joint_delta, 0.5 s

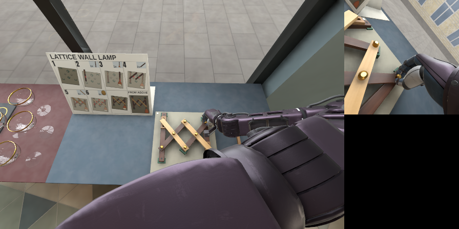R joints -7 77 -51 131 -7 -55 93, 293 -280 50, 0 0 -100, 99 -15 0, 8, tips 13 29 104, 20 50 105, 5 49 105, -8 34 50, -18 33 45. Torso joints 756. Base. Head -22 63. Camera 108 -27 657, 42 -17 -89, -38 -92 0

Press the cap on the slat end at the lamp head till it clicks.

R500505501506503498501492t500506498i500497499m500497499r500501497l500502498
